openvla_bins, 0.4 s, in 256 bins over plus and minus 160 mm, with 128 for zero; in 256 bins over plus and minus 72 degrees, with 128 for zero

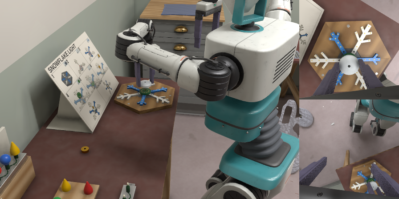R 239 -252 1326, 0 86 51, -63 39 -67, 128. L -20 -79 1414, 1 86 51, 89 -24 40, 56. Base. Camera 1529, 0 -86 -51

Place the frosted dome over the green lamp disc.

128 128 128 128 128 128 255 128 133 131 128 128 128 91 128 128 128
